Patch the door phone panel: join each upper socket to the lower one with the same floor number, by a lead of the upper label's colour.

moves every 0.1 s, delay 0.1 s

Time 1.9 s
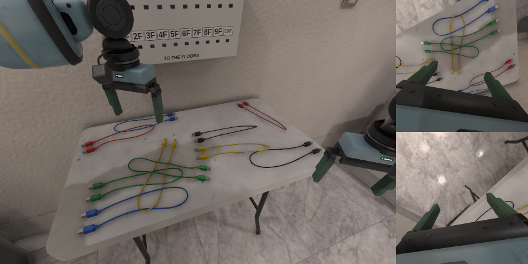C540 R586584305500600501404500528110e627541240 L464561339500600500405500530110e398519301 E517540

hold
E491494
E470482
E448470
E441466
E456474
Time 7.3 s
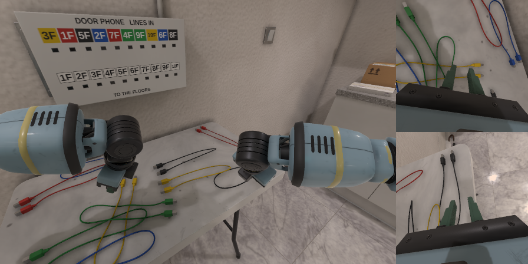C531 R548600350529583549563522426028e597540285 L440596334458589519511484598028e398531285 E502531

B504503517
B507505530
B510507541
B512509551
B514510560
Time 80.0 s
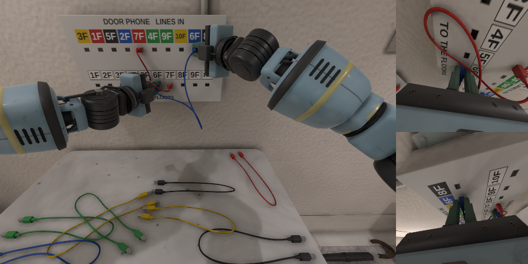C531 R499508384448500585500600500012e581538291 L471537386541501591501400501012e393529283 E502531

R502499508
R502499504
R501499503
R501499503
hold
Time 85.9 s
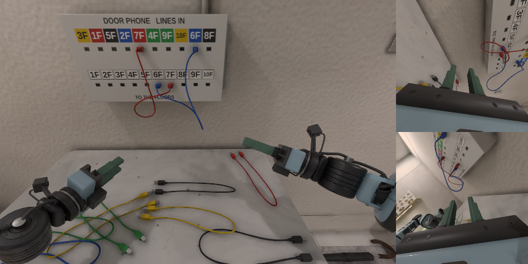C531 R533563342412488546535549580028e630563257 L447580339537510592545411492028e364549252 E502531

R501539499510486496500 L494499491499502513500
R490536500508486493500 L494500492498502512500
R478529502506488490500e479497525 L495501493497502512500e496490493
R470523503505490487500 L495502494497503513500e497489493
R465517503505491485500 L495501495498503513500
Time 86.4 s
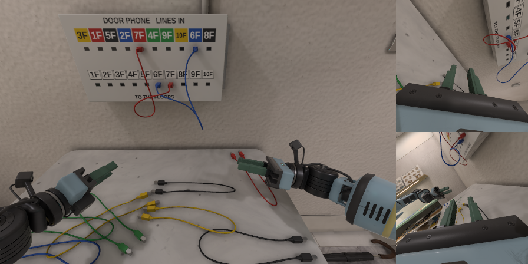C531 R529582342402494521518532593028e622569264 L444580334536522591565425492028e361545246 E502531

R463514503505493485500 L495502495497503512500
R461511503506494484500 L495502495497503512500e497498492
R460510503506493484500 L495502495497504512500e497500492
R460510503506493485500 L495503496497504512500e497500493
R459513503507493485500 L495502497498504512500e498500495
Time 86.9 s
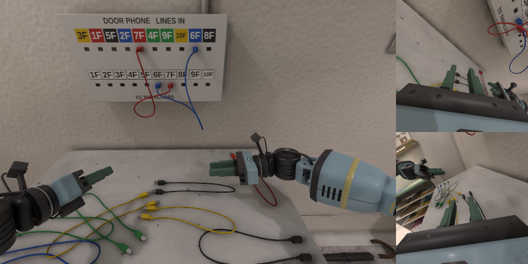C531 R508589344403521508511518598028e608561278 L441581331536534587580441490028e359543242 E502531

R457517503507493485500 L496503497498505512500
R457520502507493487500 L496502497498505512500
R464521501506495490500 L496502498498504510500
R474519501504497493500 L497502498498503508500e499500499
R484515501502498497500 L498501499499502505500
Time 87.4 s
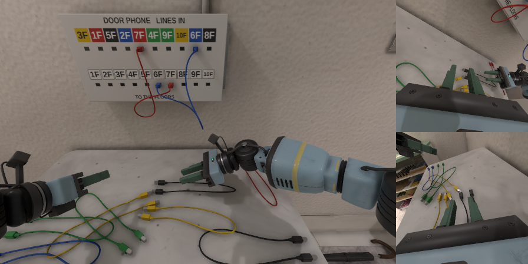C531 R487599345410543501502504600028e587555288 L439582330534544583590458485028e359542240 E502531

R491510500501499499500 L499501499500501503500
R496505500 L500500500
R499502500
hold
hold
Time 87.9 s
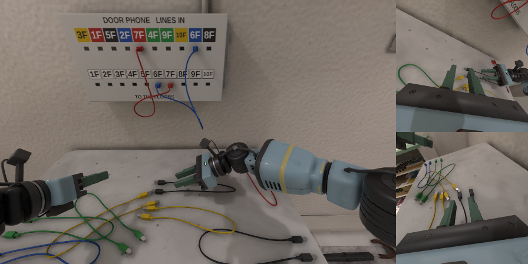C531 R483603345410544500501502600028e581557290 L438582330534546582591462484028e359542239 E502531

R490502498501500499500
R480505496501501497500
R471512494501501496500e477495504
R470518495501501496500
R478519496501501497500
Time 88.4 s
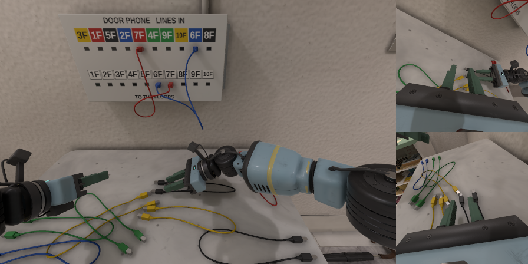C531 R474607344412548501502501600028e575556291 L438582330534546582591462484028e359542240 E502531

R489518498
R496513500 L500500500
R498507500
hold
R499503500500500499500
